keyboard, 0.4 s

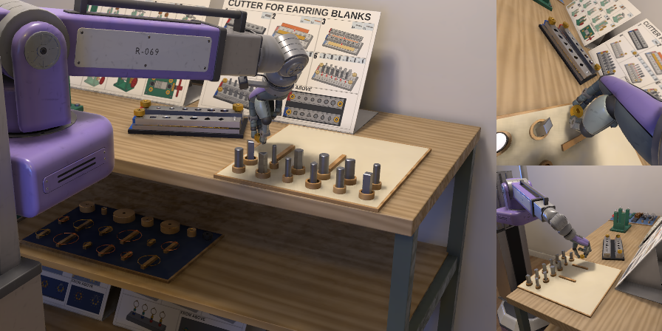R 34 576 1638, 0 100 0, -31 0 95, 19, tips 14 31 122, 23 64 123, 6 65 123, -8 28 67, -17 30 58. Base. Camera 626, 0 37 93, 100 -1 0

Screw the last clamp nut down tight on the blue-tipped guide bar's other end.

> a1 r6 x15 thumb 0 1 0 index 1 0 -1 ring 0 0 -1 little -1 1 -1
